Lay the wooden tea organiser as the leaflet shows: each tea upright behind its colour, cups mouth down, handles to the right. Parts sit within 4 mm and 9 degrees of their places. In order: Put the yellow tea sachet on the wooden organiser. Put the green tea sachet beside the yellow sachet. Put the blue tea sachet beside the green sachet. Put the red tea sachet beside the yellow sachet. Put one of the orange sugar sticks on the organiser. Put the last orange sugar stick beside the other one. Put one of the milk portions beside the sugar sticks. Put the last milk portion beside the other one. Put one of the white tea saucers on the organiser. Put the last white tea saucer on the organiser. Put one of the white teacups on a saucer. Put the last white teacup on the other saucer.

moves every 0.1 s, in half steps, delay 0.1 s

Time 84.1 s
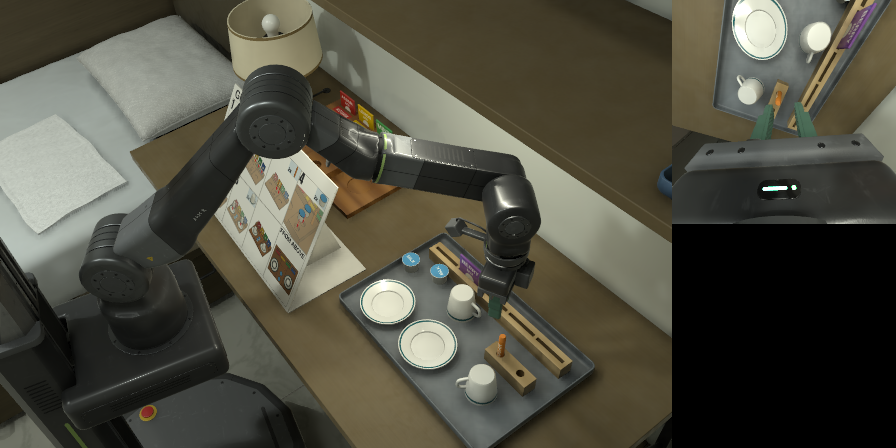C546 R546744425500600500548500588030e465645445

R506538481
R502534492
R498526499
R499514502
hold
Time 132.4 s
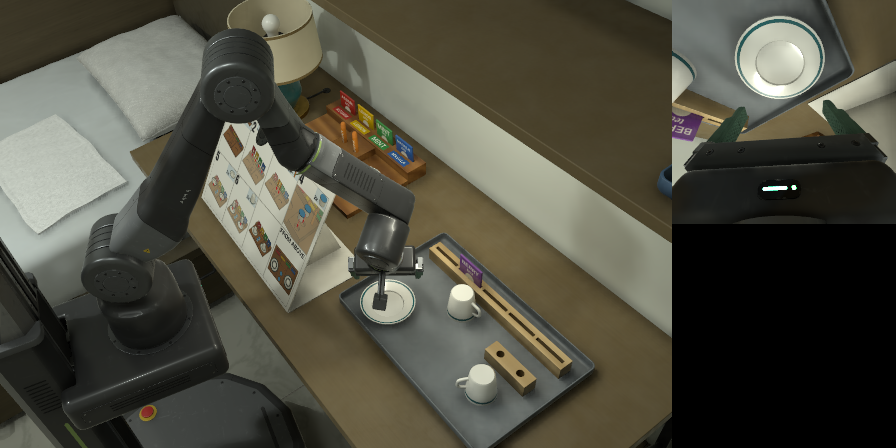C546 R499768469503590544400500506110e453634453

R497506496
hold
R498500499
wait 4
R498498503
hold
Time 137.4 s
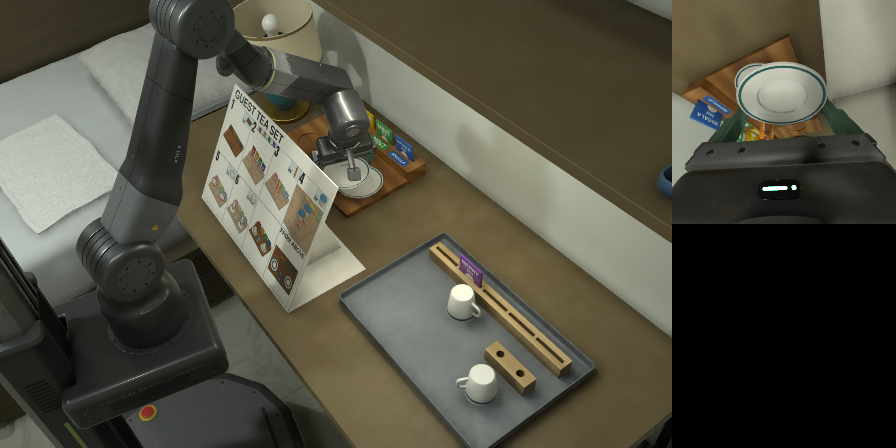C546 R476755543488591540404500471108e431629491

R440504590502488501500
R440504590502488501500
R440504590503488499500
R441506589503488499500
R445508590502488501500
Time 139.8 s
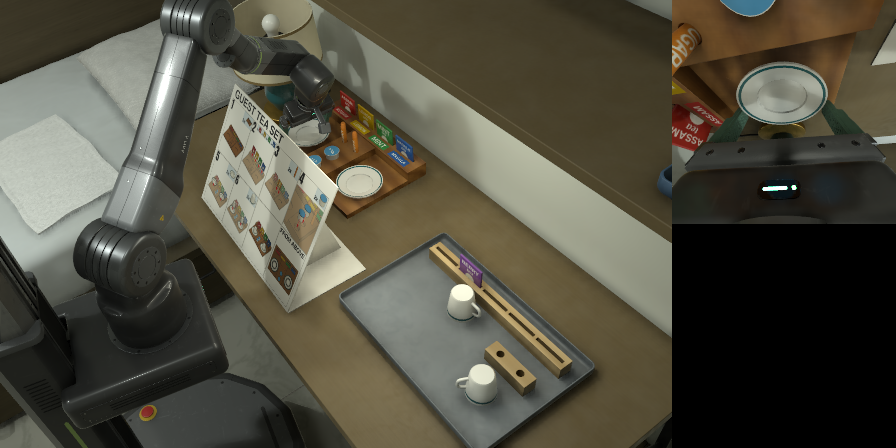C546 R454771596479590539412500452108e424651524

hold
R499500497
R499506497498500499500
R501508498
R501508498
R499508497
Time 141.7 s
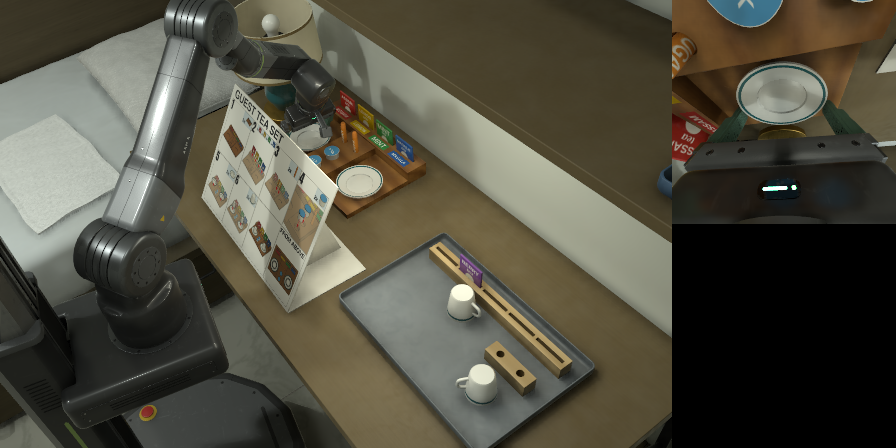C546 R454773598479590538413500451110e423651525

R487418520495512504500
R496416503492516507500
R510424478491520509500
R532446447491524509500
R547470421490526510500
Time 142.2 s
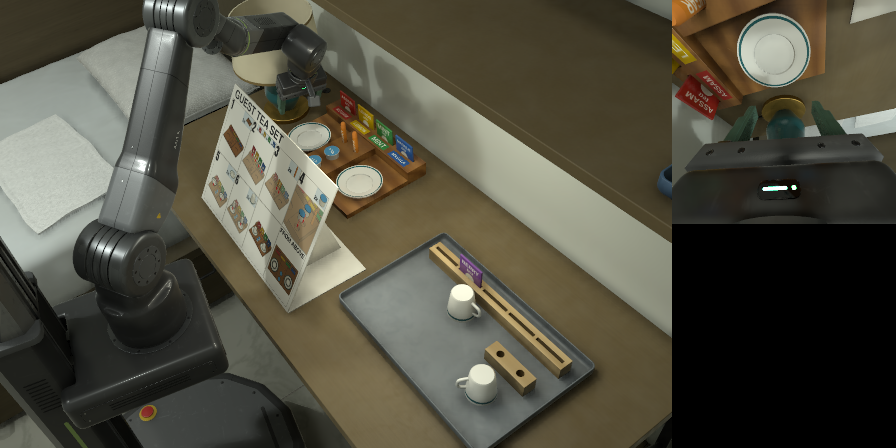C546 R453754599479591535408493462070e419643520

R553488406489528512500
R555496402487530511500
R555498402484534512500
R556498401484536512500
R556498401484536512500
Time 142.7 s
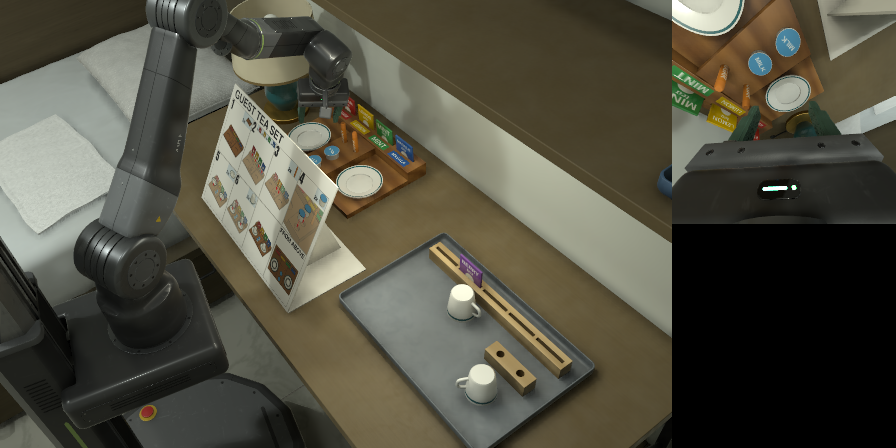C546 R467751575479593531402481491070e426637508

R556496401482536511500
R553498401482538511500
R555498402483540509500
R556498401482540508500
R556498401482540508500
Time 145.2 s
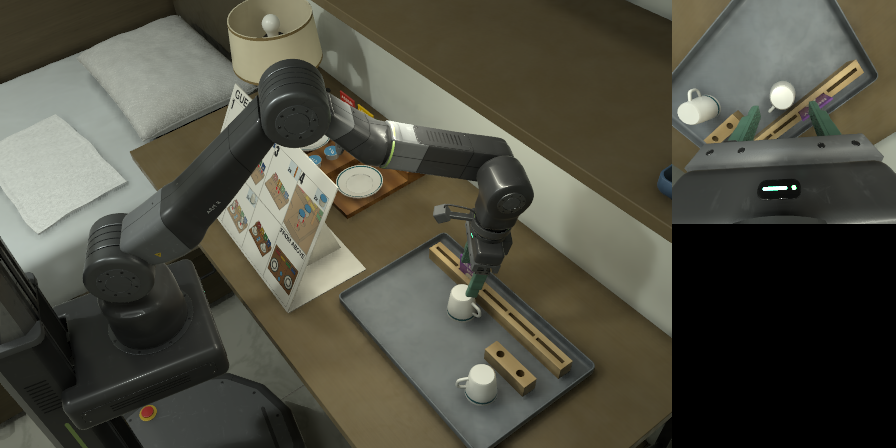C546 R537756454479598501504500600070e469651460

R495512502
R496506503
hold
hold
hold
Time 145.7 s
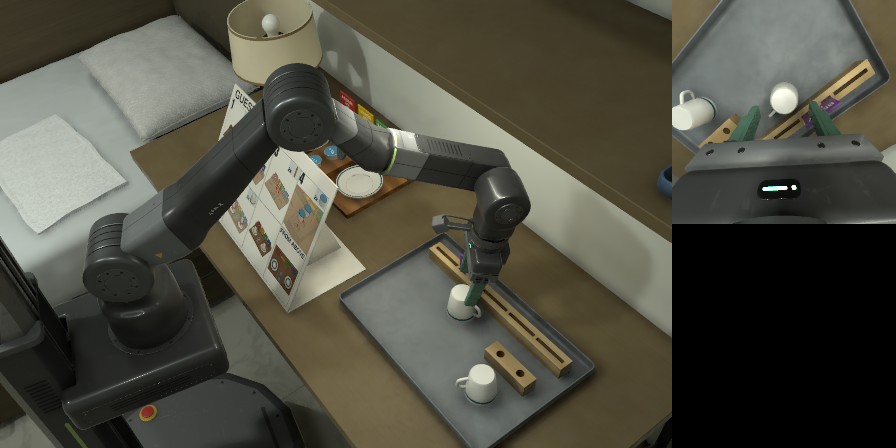C546 R536760453479598501503500600070e470653460

hold
hold
R495498504
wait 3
R496512500
R492526498
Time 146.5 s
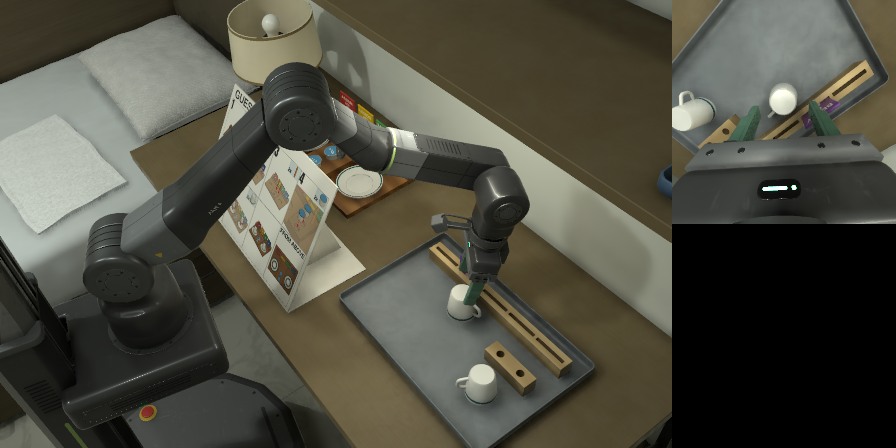C546 R536761454479598501503500600070e470653460

R489536499
R488538500
R490532501
R493522501
hold
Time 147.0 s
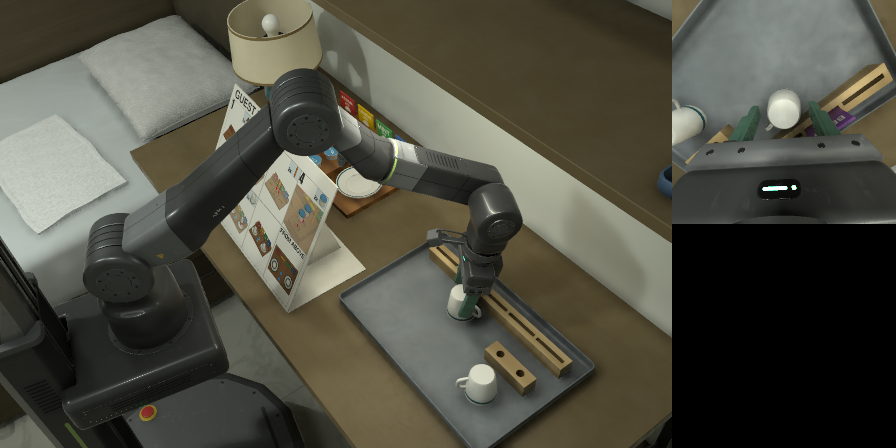C546 R534770454479598501503500600070e472656460

R497502501
R497498501499500502460
R497498501499500502460
R500498500500500500460
R500498500501500498460
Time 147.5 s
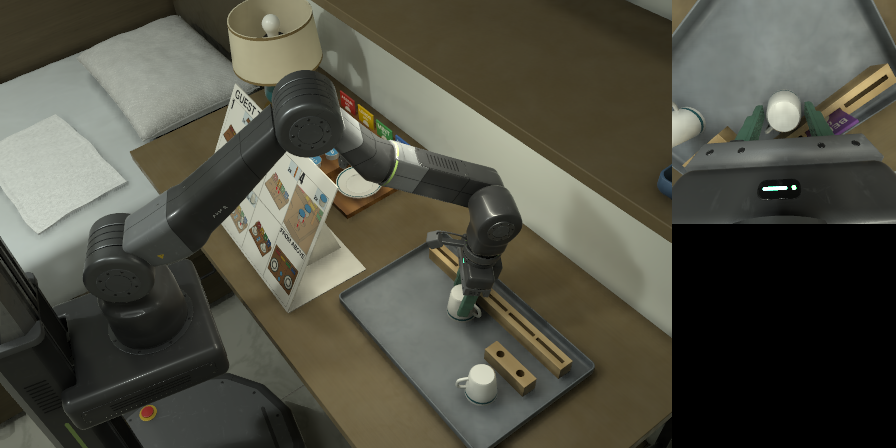C546 R533771454478598500503500600049e473657460

R497498501501500498490
R497498501500500500490
R497498501500500500490
hold
hold
hold
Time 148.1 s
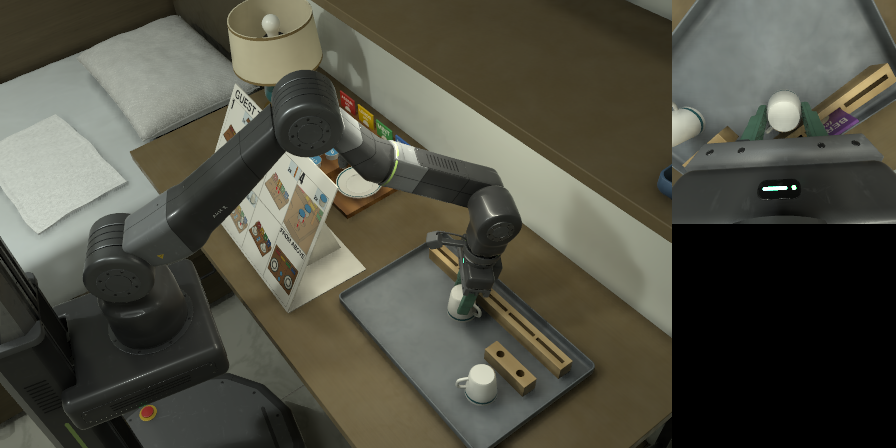C546 R534771454479598501503500600048e472656460

hold
R499474502
R496448507
R486434524500502500500
R474436547
R462458572500504500500
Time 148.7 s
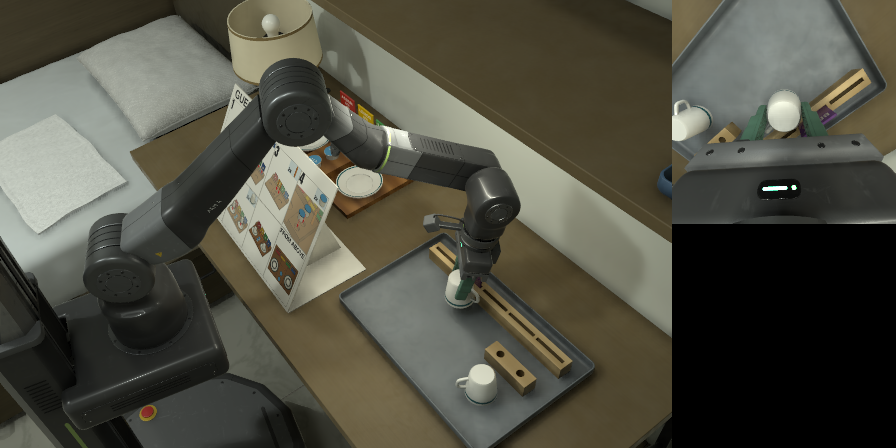C546 R531759459479598501504500600048e466649462

R451484592
R449498600500504500500
R448500601500506500500
R448502601500506500500
R449500600500506500500
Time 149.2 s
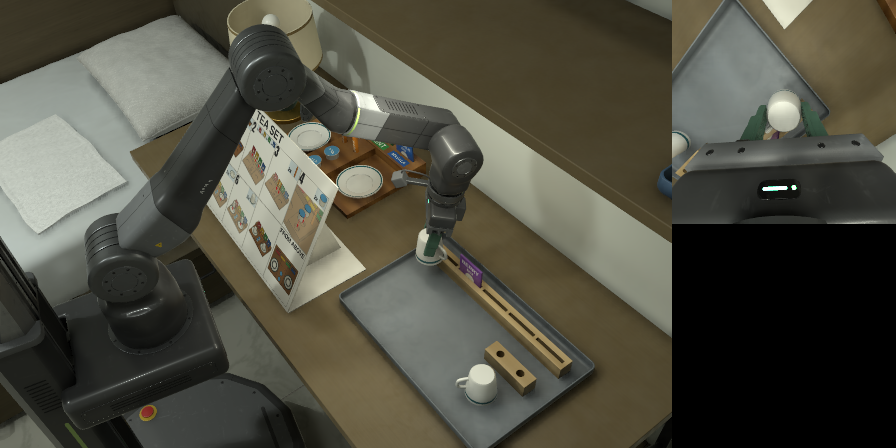C546 R519757482479598501508500600048e459643473

R447500599500506500500
R449500600502506501500
R449500600502504501500
R449502600501504498500
R447502599501506498500
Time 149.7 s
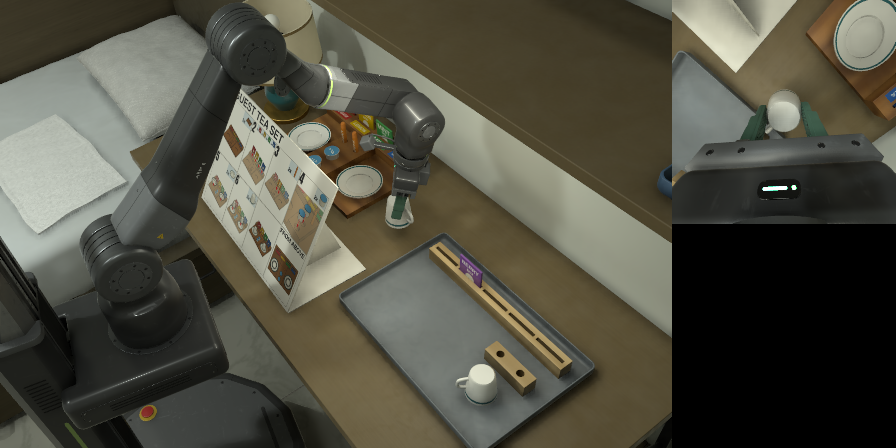C546 R505758510479598502513501599048e450640486

R447500599502506501500
R450500598502504501500
R451502596502504501500
R454502586500504500500
R461500574
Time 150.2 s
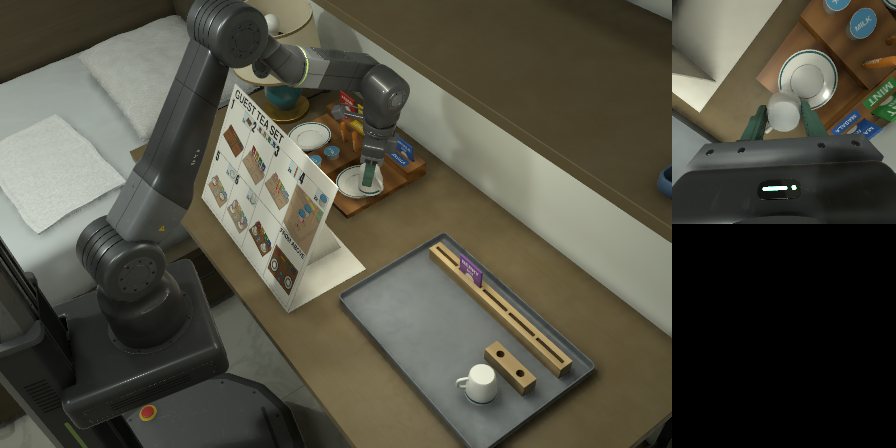C546 R492759536480598503518500598048e442641499

R472504551502502501500
R483510530
R492514514
R494516506
R497512501
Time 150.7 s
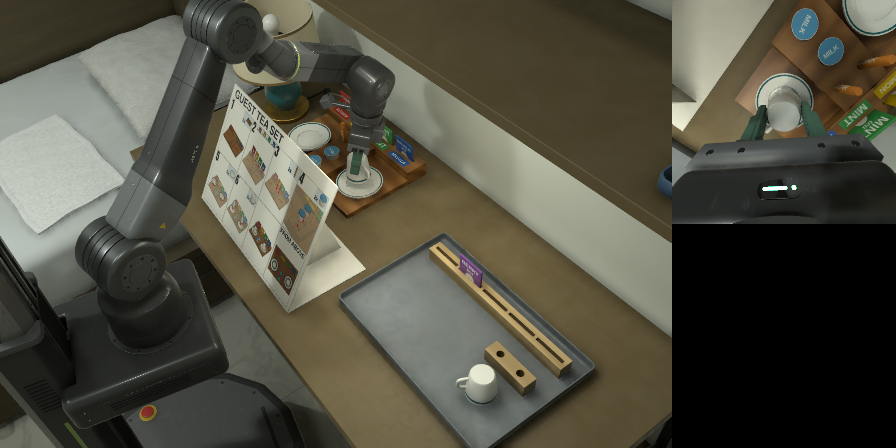C546 R486762547479598504519500598048e439644506

R498508499
hold
hold
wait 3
R501498494
hold
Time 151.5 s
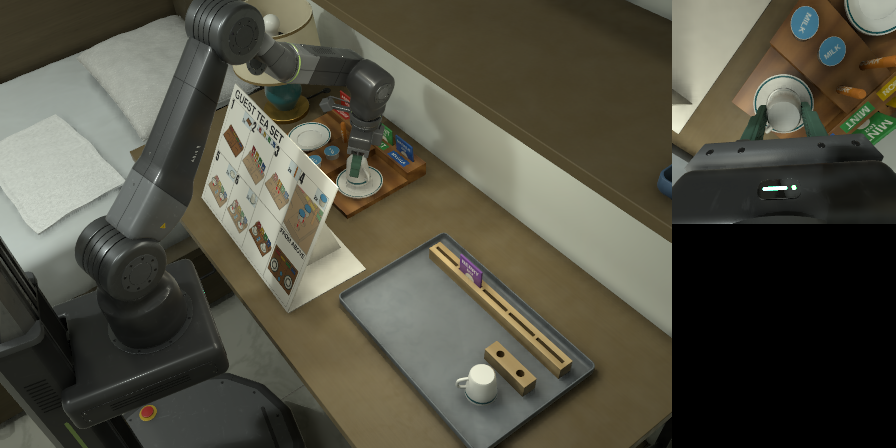C546 R486763547479598504519500598048e439645507

hold
hold
hold
R499502497
R500506496
R500508496
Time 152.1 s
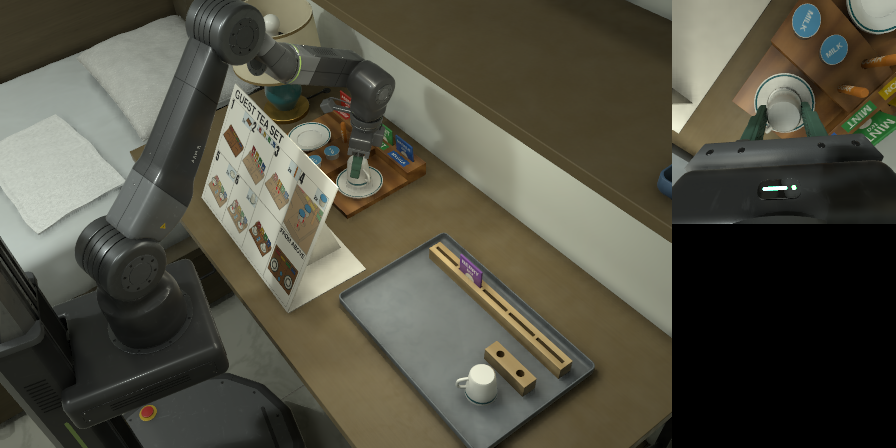C546 R486764547479598504519500598048e440645507

R499508497
R498506499
R498506499
R499506497
R499506497502502501516
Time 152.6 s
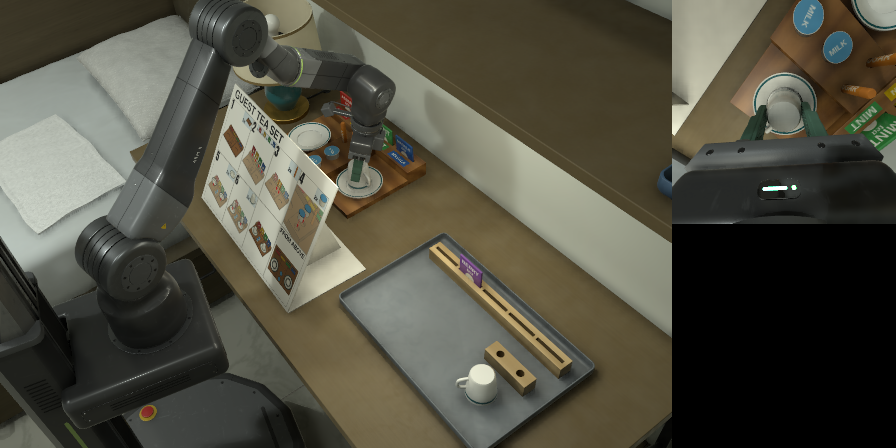C546 R486766547479598504519500598048e440646507

R501504498
hold
hold
R498498499
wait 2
R499494497
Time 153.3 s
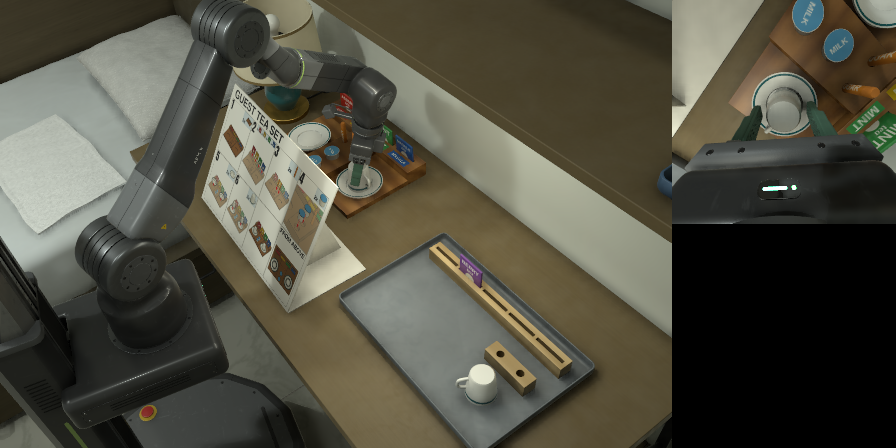C546 R487767547479598505520500598064e441647508

R504476497
R507456495501500498506
R510436494499498497500
R513422493499498497500
R517406491500500496500
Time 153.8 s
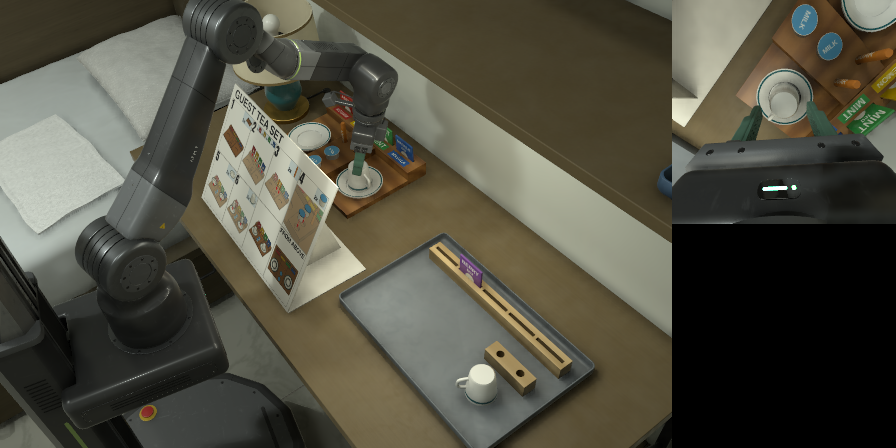C546 R489755546480598504519499598067e438641503

R521400482499500493500
R530408459499498490500
R537428434499496490500
R542462413499496490500
R543490403500498488500
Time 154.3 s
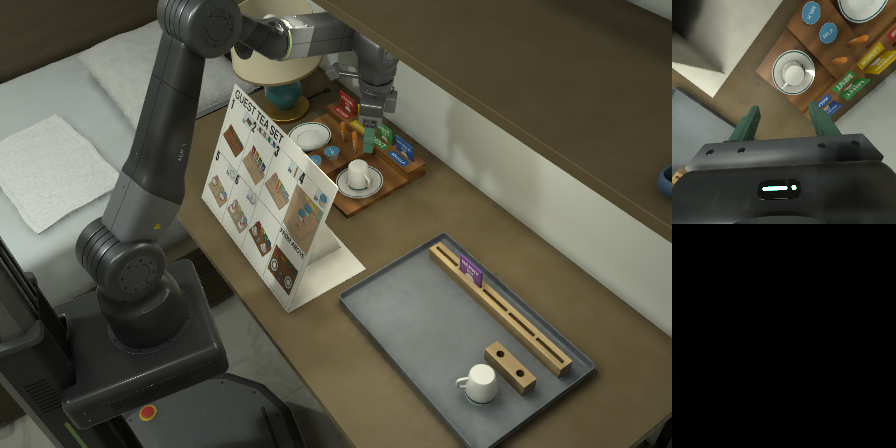C546 R497735536488599504517498599070e433632494

R543510398498498487500
R542518397499498486500
R542522397499496486500
R542520397497496485500
R542520397497496485500
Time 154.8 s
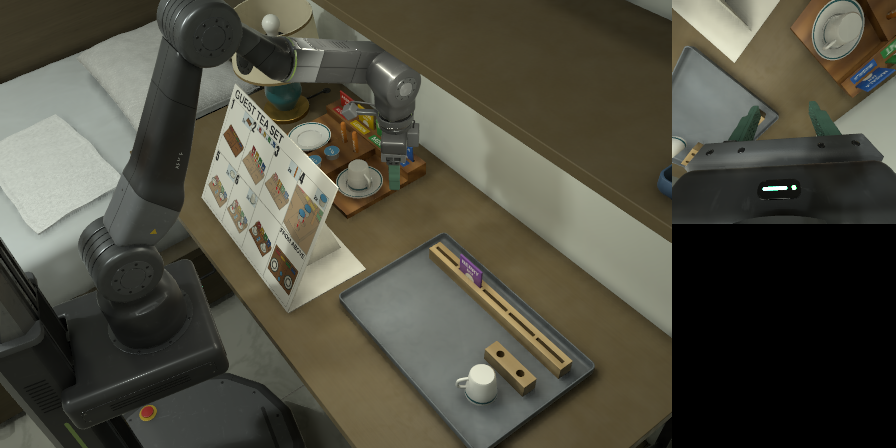C546 R510739506501600503514497599070e436628480

R541520399497498485500
R541520399497498485500
R541522399497496485500
R541522399497496485500
R541520399497498485500
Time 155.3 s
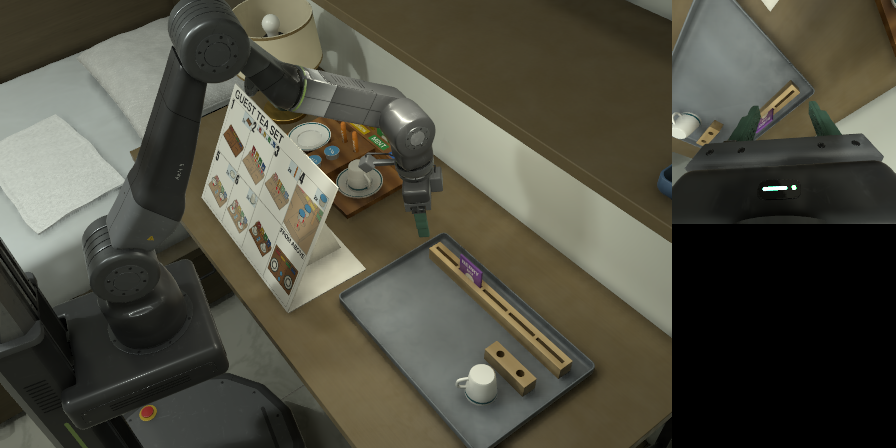C546 R522745478514599501510497599070e442628470

R541520399497498485500
R542520400497496485500
R541520399497496485500
R539520398496498486500
R533518397498498487500
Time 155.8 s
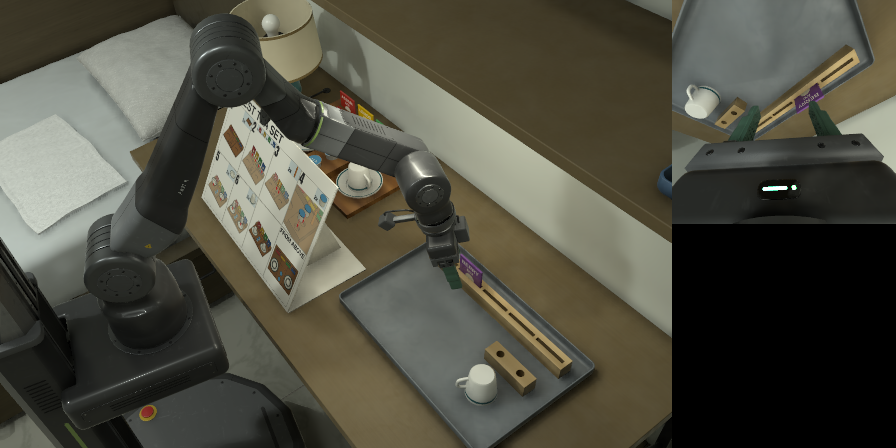C546 R532750453526596500507498600070e448631460

R522518395498498487500
R508516392498498487500
R495514394498498487500
R485512395497498489500
R480510404496498491500
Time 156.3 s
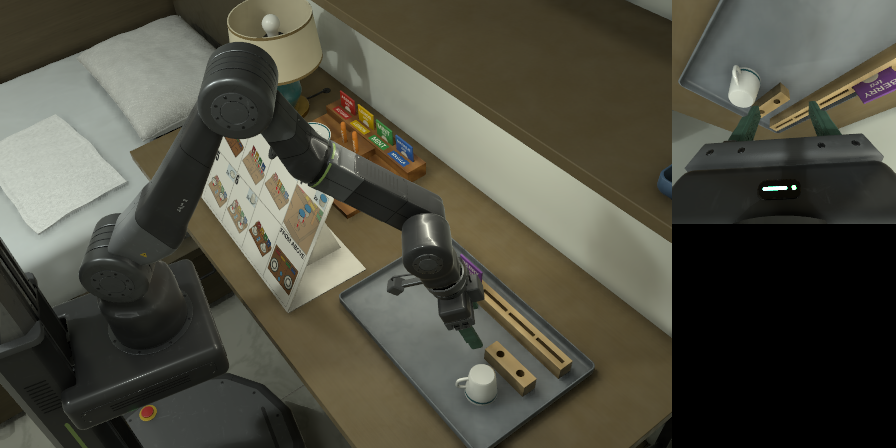C546 R536755425537593500505499600070e453634446

R482510426497500494500
R487510449497500496500
R495512472499500497500
R502514488
R502512497
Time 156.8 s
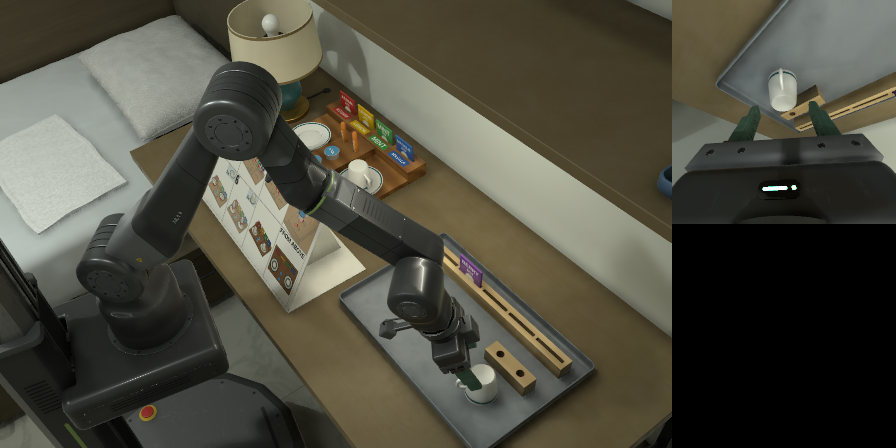C546 R533759409541591499504500600070e454636436

R500508500
hold
R499498502
hold
hold
hold
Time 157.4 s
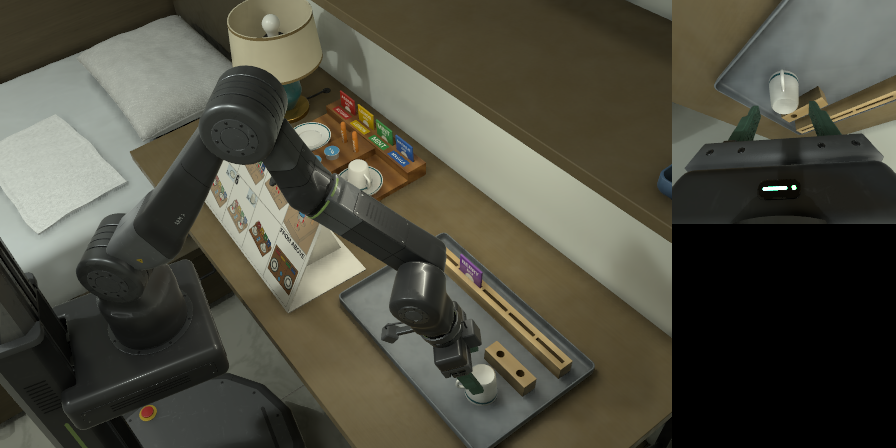C546 R534761409541591498504500600070e455637436

hold
R496496503
R495496504
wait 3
R503512499
R510524499
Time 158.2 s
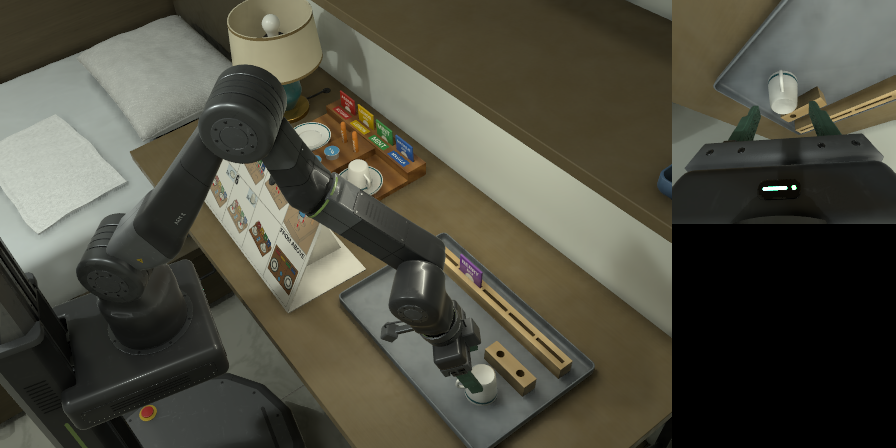C546 R534761409541591498504500600070e455637436

R514534499
R513534501
R511528501
R509520500
hold
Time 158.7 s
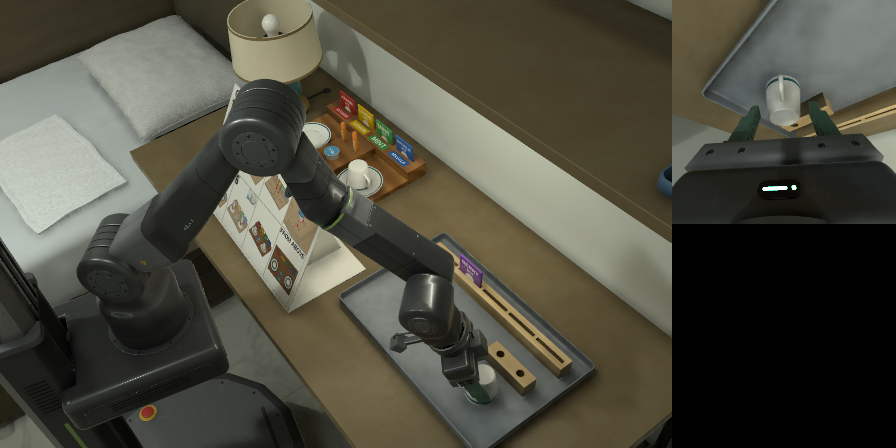C546 R537769409541591498504500600070e462643435

R499502502
R497498501
R497498501500500500460
R497498501500500500460
R497498501500500500460
hold
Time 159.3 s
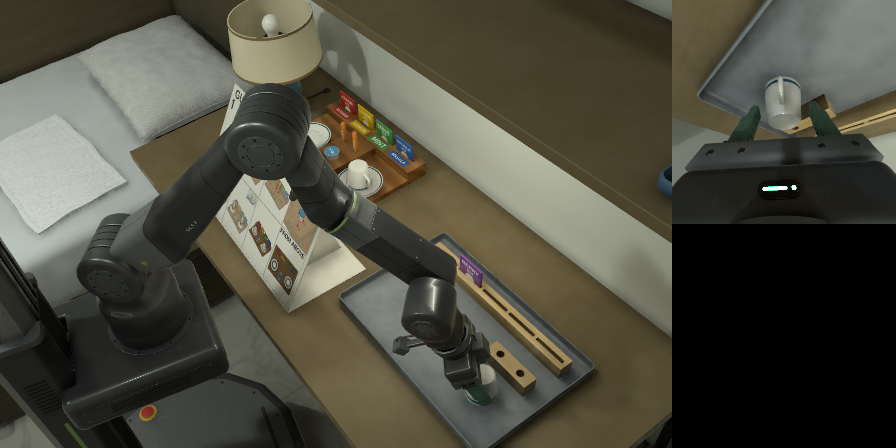C546 R538771409541591498504500600062e462644435

R497498501500500500460
R497498501500500500490
R499498502500500500490
R499498502500500500490
hold
R497498501
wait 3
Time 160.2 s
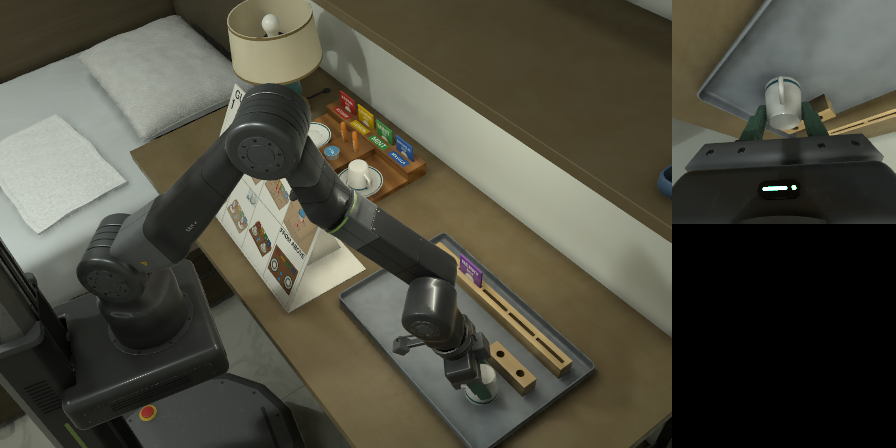C546 R538770409541591498504500600050e462644435

R497472501499496502500
R496444503498494503500
R493416512496488503500
R492404527495484504500
R487406548496480507500
R482420568496478507500
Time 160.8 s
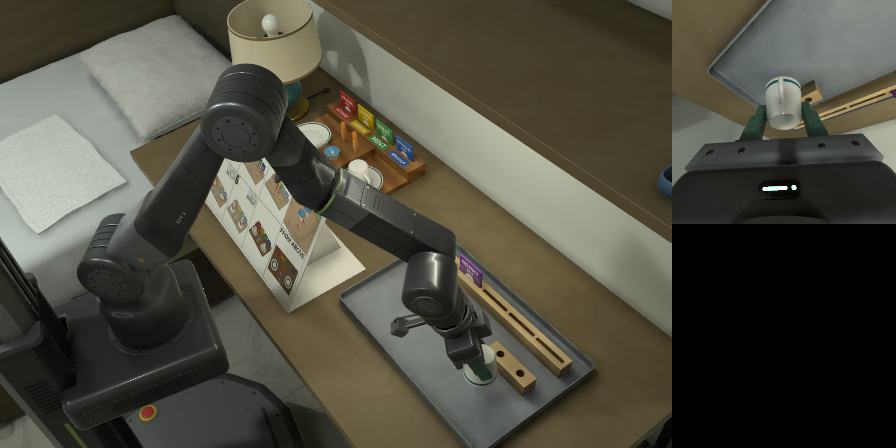C546 R537752413538593500494503600050e451633440

R476444588496478507500
R473464602496476507500
R472482608496474507500
R472494608496472507500
R470500607496472507500
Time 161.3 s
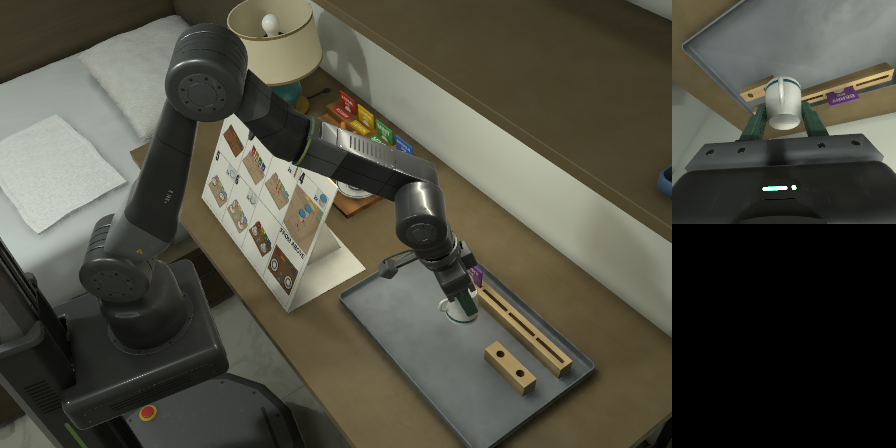C546 R530741438531595504471506596050e442626452

R469498609496470507500
R471498610499470506500
R471500610499470506500
R469500609499468506500
R469498609499468506500
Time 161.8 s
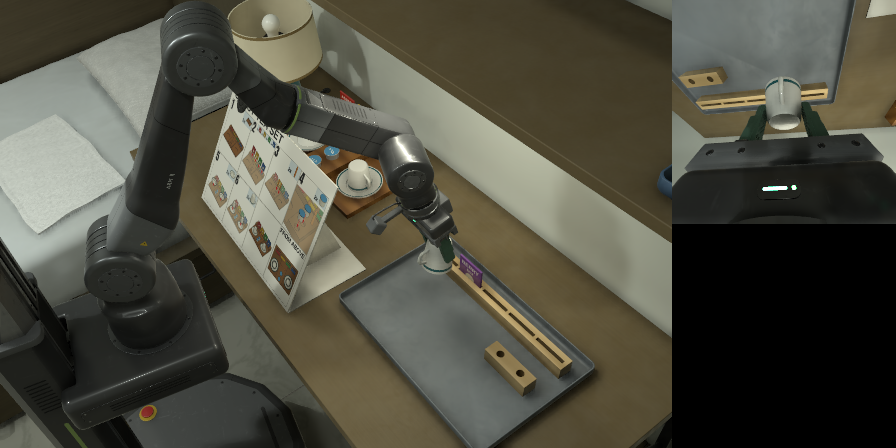C546 R523742468523597508445506584050e438625464

R470498607501466507500
R472500608501466507500
R472500608502466505500
R469498609502466505500
R470498607502466505500
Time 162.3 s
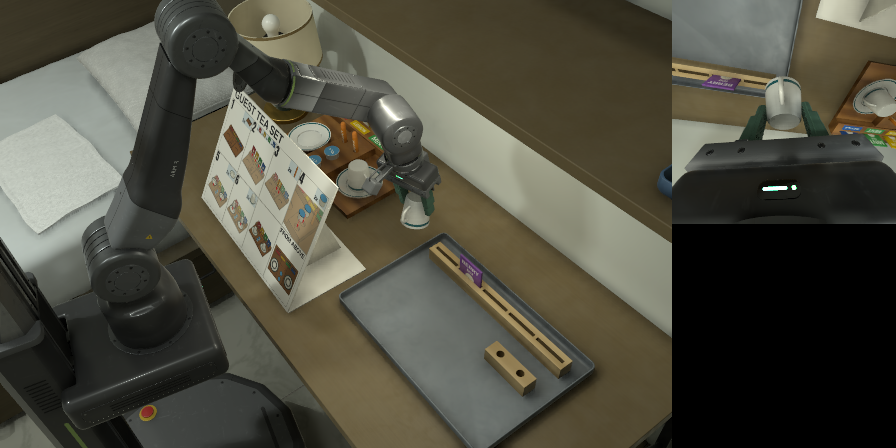C546 R516742494515598513424503565050e436626473

R472498608503466506500
R472498608504464505500
R470498607505464503500
R470498607505466503500
R471498605505466503500
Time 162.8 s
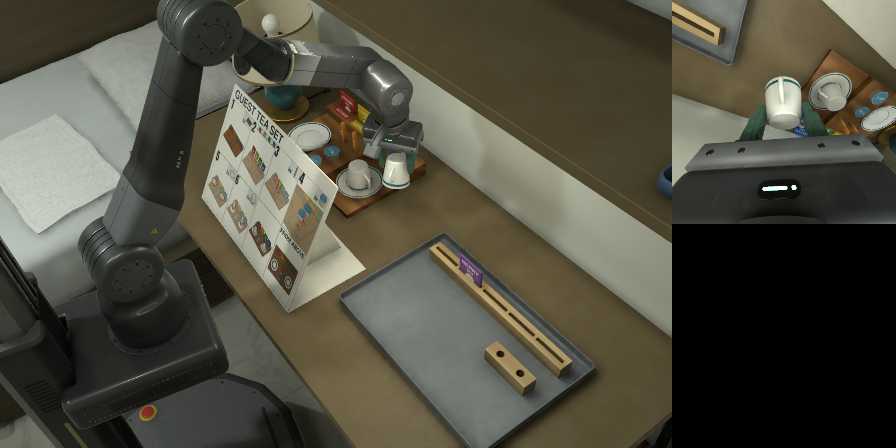C546 R507742527504598519406498533050e435630487

R473500606507466504500
R473498606507468504500
R470498607508468502500
R470498607508468502500
R471498605508468502500
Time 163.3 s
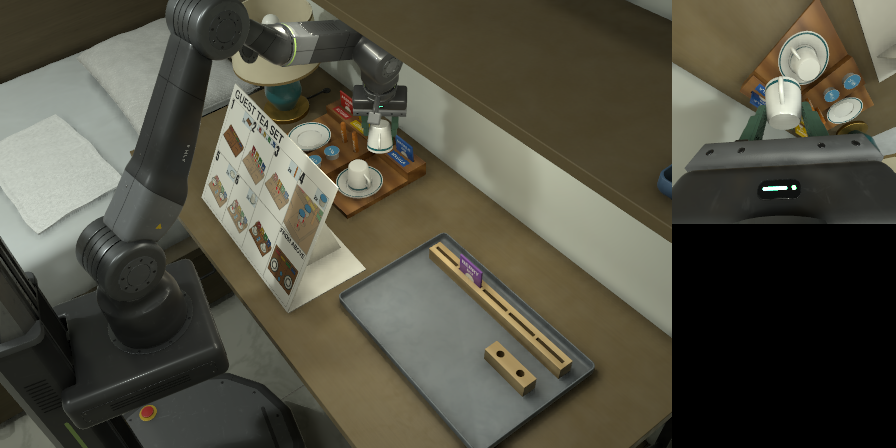C546 R499742556495597524400494503050e435637501

R473498606509470500500
R473498606509470500500
R471498605509472500500
R464500601509474500500
R454506594510474499500
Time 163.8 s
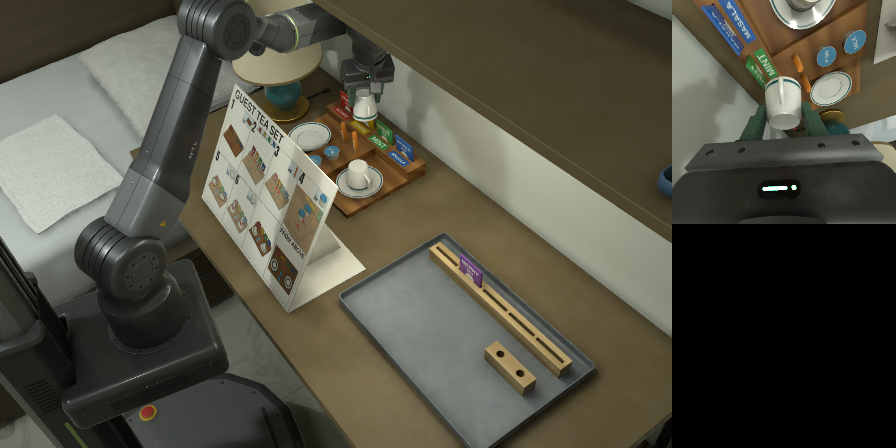C546 R492742586487595528404494474050e435648515

R437520568510476499500
R420534536509476500500
R408542504509478500500
R407544482509480500500
R413542474509482500500
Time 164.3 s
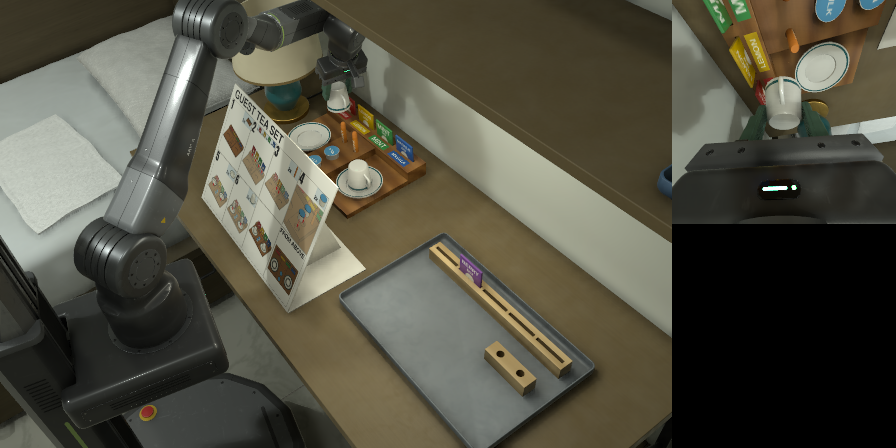C546 R472751598480593532412497453050e427648520

R426538477507484499500
R446532481503490499500
R466522488503494499500
R482520492
R491518495
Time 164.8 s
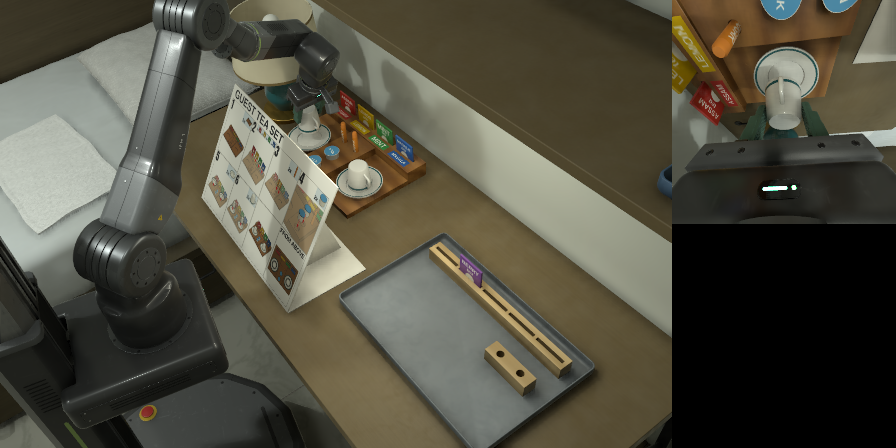C546 R457760593477591534417500444050e423646520

R497514496
R499506497
hold
hold
hold
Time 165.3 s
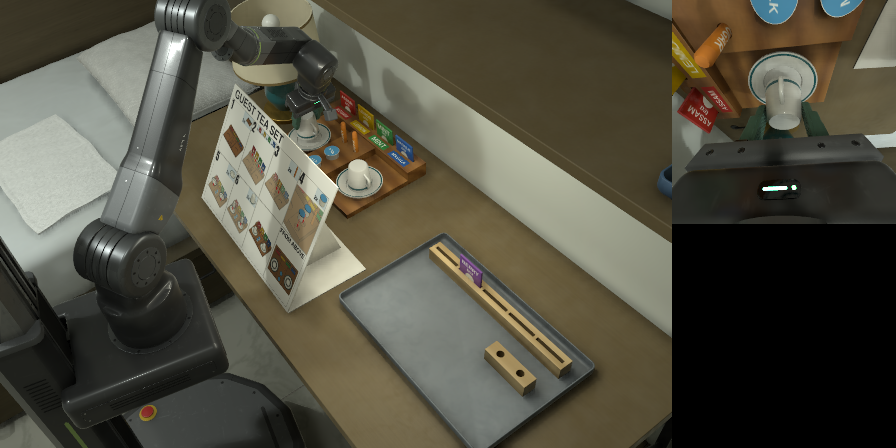C546 R456763593477591534417500444050e424647521

hold
hold
R500498496
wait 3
R500500496
R500504496
R500506496
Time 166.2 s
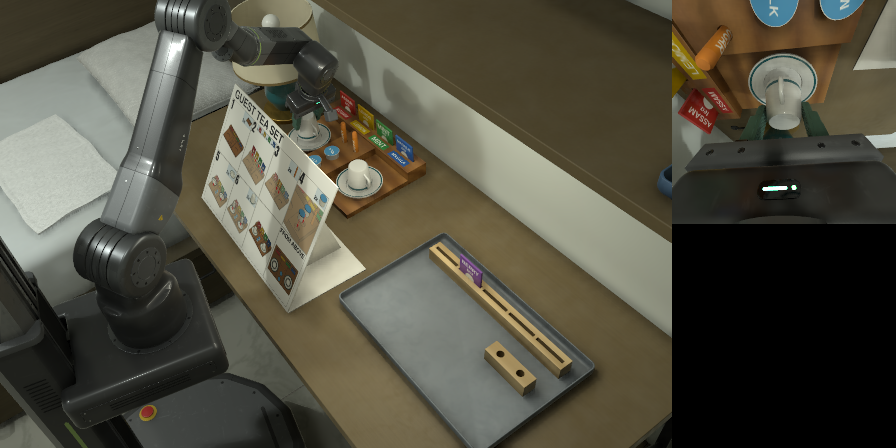C546 R456764593477591534417500444050e424647521

R500506496499500502500
R500506496
R499506497
R499506497
R499506497
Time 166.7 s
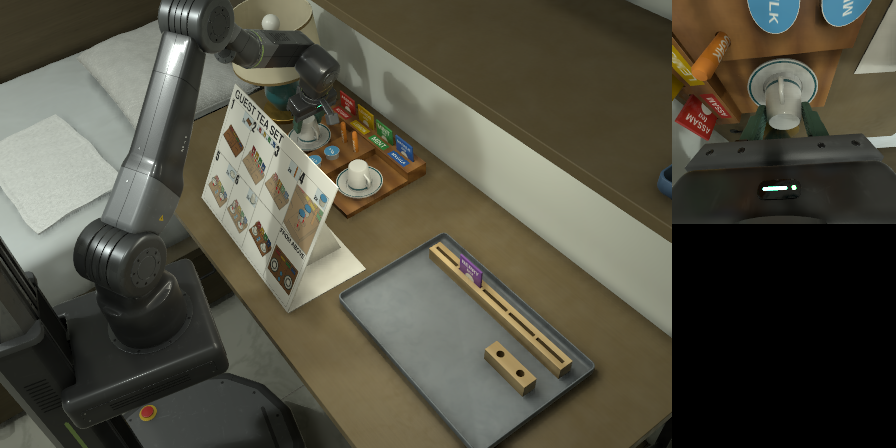C546 R457766592476591533417499444050e425648521

R499506497501500498514
hold
R498500499
hold
hold
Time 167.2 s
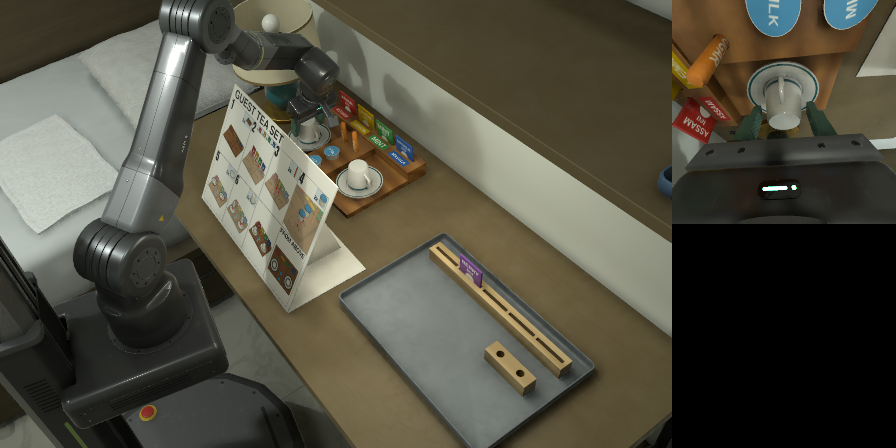C546 R457767592477591534417500444064e425649522

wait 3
R503478490
R510456483500500500540
R515436474500500500540
R518426469498500499540
R528420458497500498540
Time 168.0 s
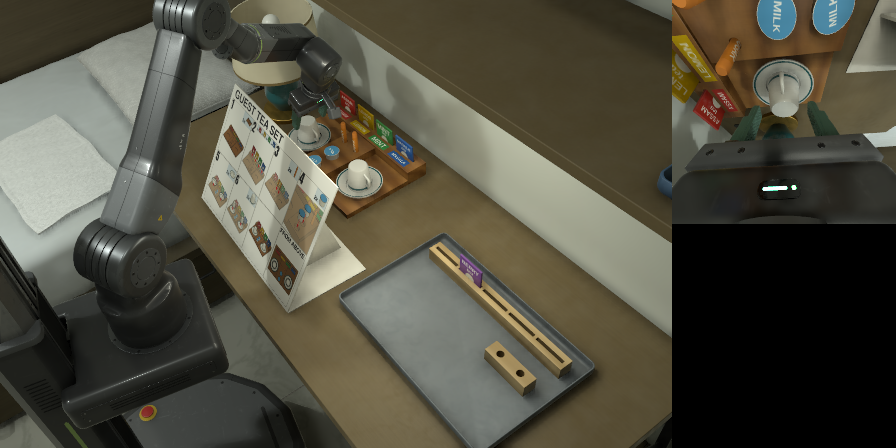C546 R459757589477591534417500444078e424644517

R538422445495500497521
R553442431493500496500
R563468421493500496500
R569490415491500495500
R570500411491500495500
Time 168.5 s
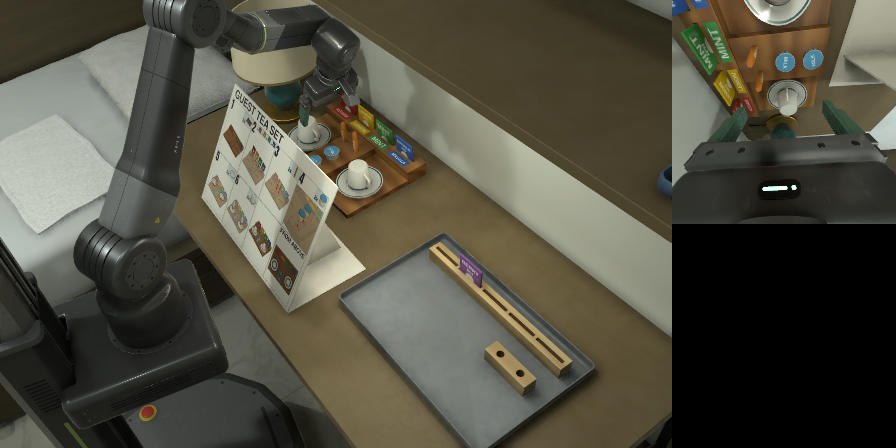C546 R475743569481594528417500444110e427634503

R570502411492500493500
R571502411492500493500
R569500415493500496500
R566502420493500496500
R551502437
